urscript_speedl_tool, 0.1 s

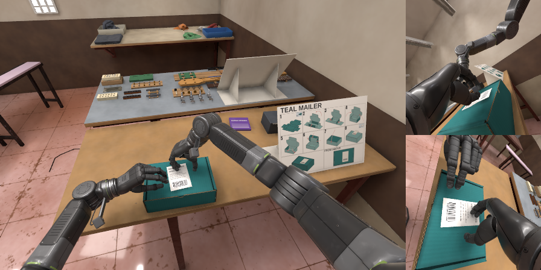R -64 574 483, 13 99 -3, -96 14 24, 52, tips 15 13 124, 24 80 125, 6 80 125, -10 40 66, -21 39 59. L -136 547 396, 80 53 29, -50 85 -18, 17, tips 15 -31 125, 24 -62 126, 6 -63 125, -10 -41 66, -21 -39 60. Base. Head -10 40. Camera 1453, 0 65 76, 100 0 0

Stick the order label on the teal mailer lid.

speedl(in_tool([-0.008, -0.027, -0.101, 0.00, 0.00, 0.00]), a=5) # right
rq_move(116) # right
set_thumb([0.000, 0.000, 0.000]) # right
set_index([0.000, 0.000, 0.000]) # right
set_middle([0.000, 0.000, 0.000]) # right
set_ring([0.000, 0.000, 0.000]) # right
set_little([0.000, 0.000, 0.000]) # right
speedl(in_tool([-0.026, -0.035, 0.023, -0.98, -0.07, -0.07]), a=5) # left
rq_move(210) # left
set_thumb([0.000, 0.000, 0.000]) # left
set_index([0.000, 0.000, 0.000]) # left
set_middle([0.000, 0.000, 0.000]) # left
set_ring([0.000, 0.000, 0.000]) # left
set_little([0.000, 0.000, 0.000]) # left
set_base([0.000, 0.000, 0.00])
set_head([0.00, 0.00])
